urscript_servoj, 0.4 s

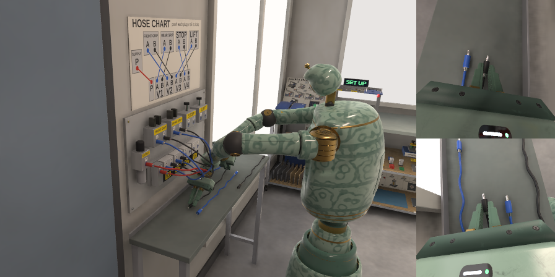R joints 96 -9 -127 48 -128 114 -73, 571 -117 34, 3 -63 -77, -100 -5 1, 12. L joints 100 22 -127 77 -142 105 -65, 570 307 29, 9 66 -74, 100 -8 5, 12. Torso joints 281. Base. Camera -4 1480 773, 38 -87 -32, -91 -41 3
servoj([1.6780, -0.1486, -2.2106, 0.8384, -2.2412, 1.9816, -1.2709]) # right
rq_move(227) # right
servoj([1.7525, 0.3864, -2.2088, 1.3420, -2.4800, 1.8402, -1.1376]) # left
rq_move(227) # left
set_torso([0.281])
set_base([0.000, 0.000, 0.0000])

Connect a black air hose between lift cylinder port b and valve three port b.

servoj([1.8948, -0.0106, -2.1596, 1.1817, -2.2812, 1.9623, -1.3762]) # right
rq_move(255) # right
servoj([1.9121, 0.2968, -2.2694, 1.5480, -2.5425, 1.9467, -1.1100]) # left
rq_move(255) # left
set_base([0.000, 0.000, 0.0001])
